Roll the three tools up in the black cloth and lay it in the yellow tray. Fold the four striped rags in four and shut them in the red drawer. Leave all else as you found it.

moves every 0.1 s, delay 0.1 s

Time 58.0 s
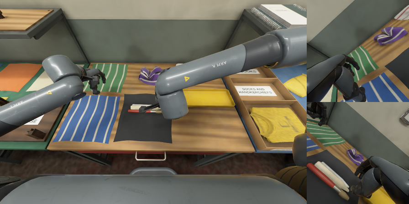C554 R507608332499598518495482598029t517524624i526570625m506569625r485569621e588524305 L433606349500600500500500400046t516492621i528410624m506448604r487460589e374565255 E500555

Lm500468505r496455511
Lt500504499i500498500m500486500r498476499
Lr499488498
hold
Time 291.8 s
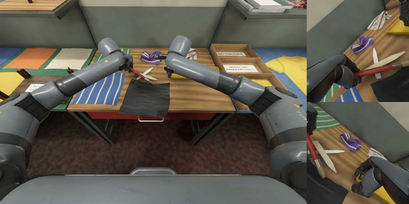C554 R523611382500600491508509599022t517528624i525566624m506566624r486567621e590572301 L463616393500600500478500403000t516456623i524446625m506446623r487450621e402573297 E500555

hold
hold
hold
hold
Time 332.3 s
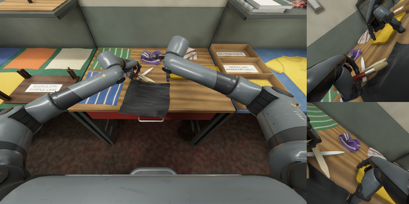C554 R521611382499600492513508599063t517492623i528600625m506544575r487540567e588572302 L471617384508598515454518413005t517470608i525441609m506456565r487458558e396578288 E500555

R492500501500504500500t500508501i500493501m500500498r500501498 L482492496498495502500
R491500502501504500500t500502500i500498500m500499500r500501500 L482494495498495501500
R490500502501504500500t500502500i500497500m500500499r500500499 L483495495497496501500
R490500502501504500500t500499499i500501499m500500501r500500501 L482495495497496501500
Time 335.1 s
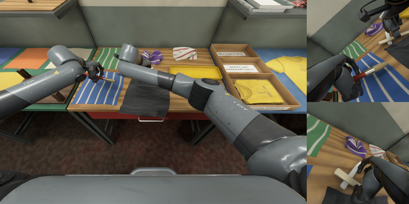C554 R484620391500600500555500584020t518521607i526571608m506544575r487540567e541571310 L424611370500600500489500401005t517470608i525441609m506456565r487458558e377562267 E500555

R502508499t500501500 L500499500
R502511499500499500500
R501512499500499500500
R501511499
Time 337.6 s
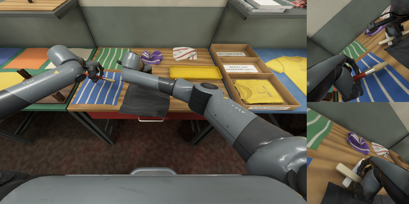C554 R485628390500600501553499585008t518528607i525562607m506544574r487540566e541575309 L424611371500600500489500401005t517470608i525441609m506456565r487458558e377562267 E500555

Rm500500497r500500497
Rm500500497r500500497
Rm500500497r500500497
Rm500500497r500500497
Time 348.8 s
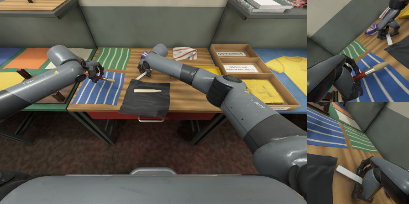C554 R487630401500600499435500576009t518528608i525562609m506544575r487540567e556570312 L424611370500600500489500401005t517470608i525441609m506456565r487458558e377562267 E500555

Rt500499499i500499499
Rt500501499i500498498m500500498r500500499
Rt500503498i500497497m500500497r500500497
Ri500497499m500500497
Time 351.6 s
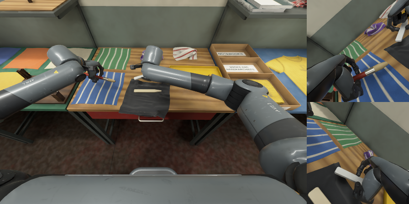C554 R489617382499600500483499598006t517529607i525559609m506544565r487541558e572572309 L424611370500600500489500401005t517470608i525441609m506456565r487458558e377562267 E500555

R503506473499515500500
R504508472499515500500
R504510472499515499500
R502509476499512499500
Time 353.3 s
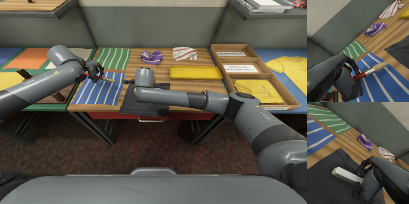C554 R491626363500600500518500598006t517529607i525559609m506544565r487541558e572581304 L424611370500600500489500401005t517470608i525441609m506456565r487458558e377562267 E500555

hold
hold
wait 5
R500500499t501501500i500498499
Rt500499500i500499500
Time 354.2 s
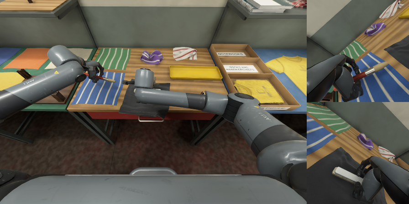C554 R491627363500600500519500598006t517529607i525559609m506544565r487541558e571582304 L424611370500600500489500401005t517470608i525441609m506456565r487458558e377562267 E500555

Ri500501500
Rt500498500i500502500
Rt500498500i500503500
Rt500497500
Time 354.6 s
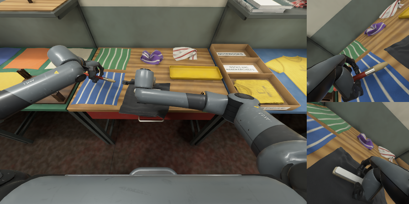C554 R491627363500600500519500598008t517528608i525561609m506544565r487541558e571582304 L424611370500600500489500401005t517470608i525441609m506456565r487458558e377562267 E500555

Rt500499500i500503500m500500502r500500502
Rt500501500m500499505r500499505
Rt500499500i500505500m500500506r500499505
Rm500500506r500499505
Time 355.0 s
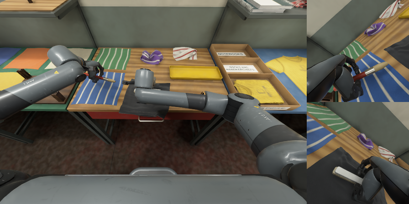C554 R491627363500600500519500598012t517526608i526564609m506544568r487541561e571582304 L424611370500600500489500401005t517470608i525441609m506456565r487458558e377562267 E500555

Rm500500504
Rm500500503r500500502
R500501500r500500501
R500503500r500500501e500498501
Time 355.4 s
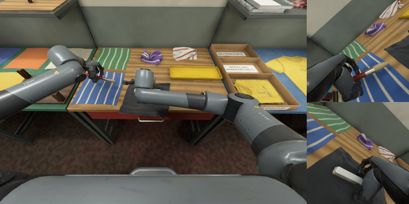C554 R491627363500600500519500598015t517525607i526568609m506544574r487540566e571582304 L424611370500600500489500401005t517470608i525441609m506456565r487458558e377562267 E500555

R500504500
hold
hold
hold
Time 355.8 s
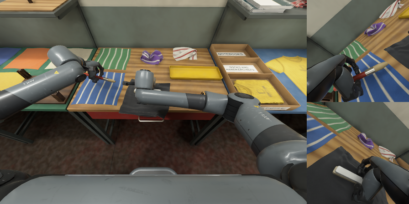C554 R491629363500600500519500598015t517525607i526568609m506544575r487540567e572582304 L424611370500600500489500401005t517470608i525441609m506456565r487458558e377562267 E500555

Rt500505500i499494499
hold
Ri499495500
Ri499495500
Rt500497500i499495500
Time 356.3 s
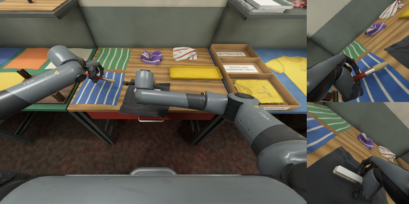C554 R491629363500600500519500598008t517529608i525563609m506544575r487540567e572582304 L424611370500600500489500401005t517470608i525441609m506456565r487458558e377562267 E500555

Rt500498499i500499499
Rt501502499i500499499m500500498r500500499
Rt501504499i500499499m500500497r500500497
Ri500497498m500500497
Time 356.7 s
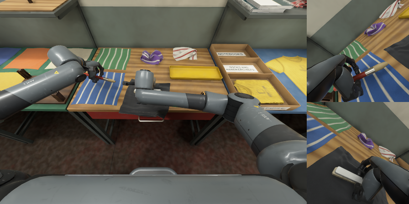C554 R491629363500600500519500598008t517527607i525560609m506544574r487540566e572582304 L424611370500600500489500401005t517470608i525441609m506456565r487458558e377562267 E500555

Rt500503499i499496498m500500497r500500497
Rm500500497r500500497
Rm500500497r500500497
Rm500500497r500500497
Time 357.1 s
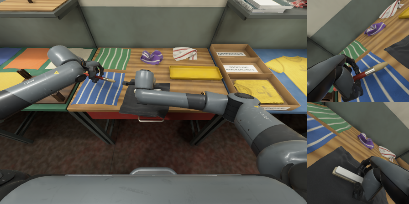C554 R491629363500600500519500598007t517529607i525560609m506544570r487540562e572582304 L424611370500600500489500401005t517470608i525441609m506456565r487458558e377562267 E500555

Rm500500497r500501498
hold
R500499500
R500497500m500501499r500501499
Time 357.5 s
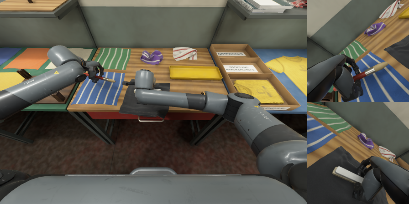C554 R491629363500600500519500598007t517529607i525560609m506544566r487541559e572582304 L424611370500600500489500401005t517470608i525441609m506456565r487458558e377562267 E500555

R500496500500503500500
R500497499500506500500
R500498499500508500500
R500499499500509500500
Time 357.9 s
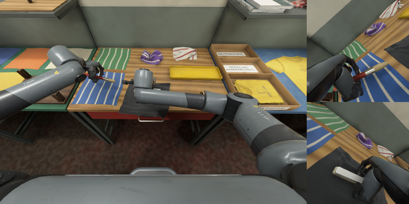C554 R491628363500600500524500597007t517529607i525560609m506545565r487542558e570582304 L424611370500600500489500401005t517470608i525441609m506456565r487458558e377562267 E500555

R500501500500507500500
R500503500500504500500
R500503500500502500500
hold
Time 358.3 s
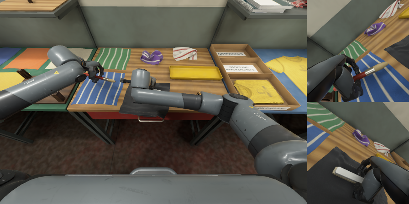C554 R491628363499600500533500594007t517529607i525560609m506545565r487542558e568583304 L424611370500600500489500401005t517470608i525441609m506456565r487458558e377562267 E500555

hold
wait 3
R500501499
Rt501501499i500498499
Rt500500501i500499500
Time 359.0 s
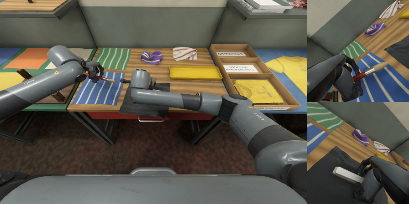C554 R491628363499600500534500594007t517529607i525560609m506545565r487542558e567583304 L424611370500600500489500401005t517470608i525441609m506456565r487458558e377562267 E500555

R500501500t500499500i500501500
Rt500498500
Rt500499500
Rt500499500i500501500
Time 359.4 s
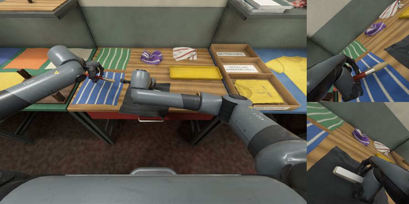C554 R491629363500600500534500594009t517528607i525561609m506545565r487542558e567583304 L424611370500600500489500401005t517470608i525441609m506456565r487458558e377562267 E500555

Rt500498500i500504500
Rt500499500
hold
Ri500502500m500499504r500499504
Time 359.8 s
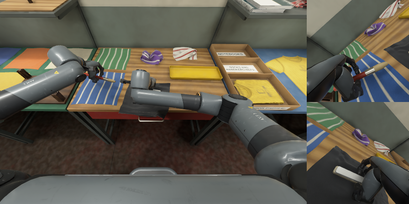C554 R491629363500600500534500594012t517526607i526565609m506545565r487542558e567583304 L424611370500600500489500401005t517470608i525441609m506456565r487458558e377562267 E500555

R501500500t500498500i500503500m500499507r500499505
Rm500499507r500499505
R500500500i500502500m500500505r500499504
hold
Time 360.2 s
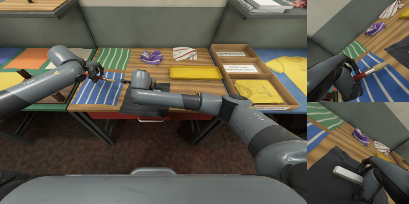C554 R491629363500600500534500594015t517525607i526568609m506543573r487541564e568583304 L424611370500600500489500401005t517470608i525441609m506456565r487458558e377562267 E500555

Rr500500502
Rm500500501
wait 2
R500498500
R500495500t501499500 L501500500
R500492500 L502500500
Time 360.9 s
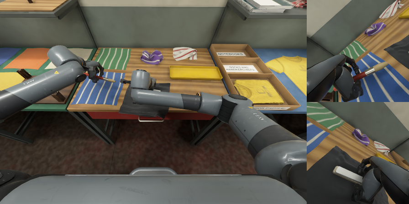C554 R491629363500600500534500594015t517524607i526569609m506544575r487540566e567583304 L424611370500600500489500401005t517470608i525441609m506456565r487458558e377562267 E500555

R501489500500499500500i500501500 L504500500
R501486500500497500500 L507500500
R502485500500495500500e507491504 L510500500
R507485501500491499500 L514500499499500500500
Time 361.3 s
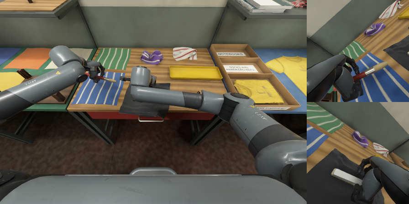C554 R491624363500600500532500595017t518523607i526569609m506544575r487540566e568582305 L426612371500600500489500401005t517470608i525441609m506456565r487458558e377563268 E500555

R513485502500487500500 L517500499498499500500
R517487503500484500500 L519501500497499501500
R519490504500483500500 L519501500497499501500
R519491504500484500500 L518501499497499500500e507503512
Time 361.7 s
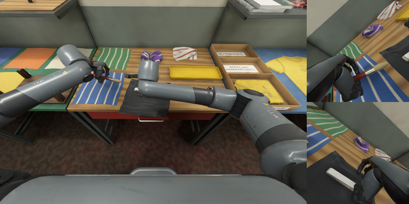C554 R496618364500600500514500599017t518523607i526569609m506544575r487540566e577578304 L433612370500600497490497401005t517470608i525441609m506456565r487458558e380565272 E500555

R519492504500484500500t500499500i500501500 L518502499497500500500e507502512
R519493503500484500500 L518502499497500500500
R519493504500484501500 L519501500497499500500
R518494504500484501500 L518502500497499501500
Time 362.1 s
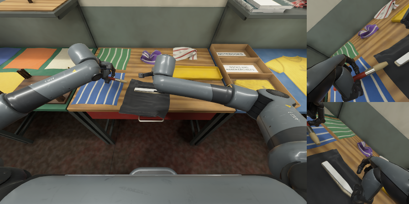C554 R505614365500600500489500599018t518523607i526570609m506544575r487540566e589574300 L441613370500600492491492401005t517470608i525441609m506456565r487458558e383567277 E500555

R517495504500484500500 L518502499497499501500
R517496504500483500500 L519502499497499500500
R516495504500483500500 L520502499497499500500
R514495504500484500500e514485494 L521502500497499500500
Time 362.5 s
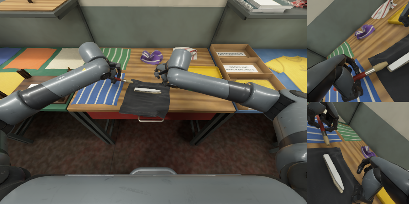C554 R512612367500600500465500594018t517522607i526570609m506544575r487540566e598569296 L449614369499599487493487401005t517470608i525441609m506456565r487458558e388570283 E500555

R513496504500484500500 L522503499497499500500
R513497504499484500500 L522503499497499500500
R513496504500484500500 L522503499497500500500
R513496504500484500500 L523503499497500500500
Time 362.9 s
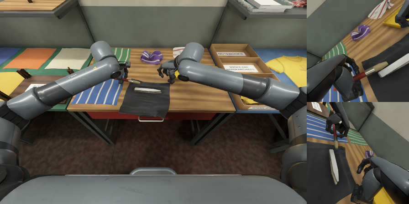C554 R518610369500600500442501582018t517522607i526570609m506544575r487540566e604563293 L458615369499598483494483402005t517470608i525441609m506456565r487458558e393572289 E500555

R512497504500484500500t500499500 L523504499497499500500
R512497504500484500500 L524504500497499500500
R512497504500484500500 L524504500497499500500
R511497504500483500500 L525504499497499500500
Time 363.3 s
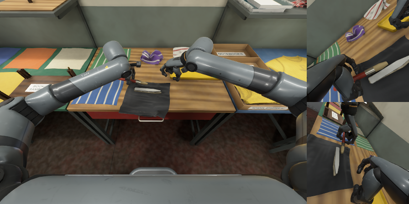C554 R524609371500600500424500565019t517522607i526570609m506544575r487540566e606559292 L469616368499598478495478403005t517470608i525441609m506456565r487458558e400574294 E500555

R510498504500483500500 L525505498497499500500e518500513
R509498504500484500500 L525504499497499500500
R509499504500484500500i500501500 L525505499497499500500
R509499504500484500500 L525505499497499500500
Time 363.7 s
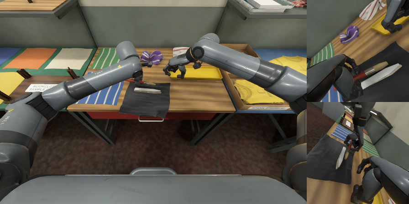C554 R528608372500600500410500544019t517521607i526570609m506544575r487540566e605558293 L480618368499596473497473404005t517470608i525441609m506456565r487458558e408575300 E500555

R508499504500485500500 L523504499498499500500
R505499502500489500500 L518503499
R503499501500493500500 L512503500499500500500
R501499501500496499500 L506501500
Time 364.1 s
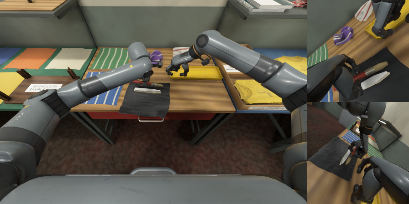C554 R531607374499600500403499524019t517521607i526571609m506544575r487540566e603559295 L489620367500595470498470405005t517470608i525441609m506456565r487458558e416576303 E500555

hold
R500500500
L500500499
hold
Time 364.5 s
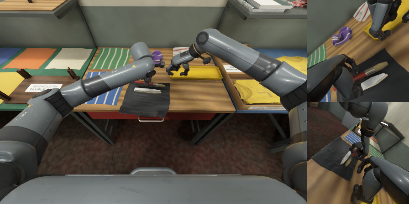C554 R532607374500600500402500521020t517521607i526571609m506544575r487540566e602559296 L491621368500595469498469405005t517470608i525441609m506456565r487458558e418576304 E500555

hold
L500501500
L500502500
L499504500
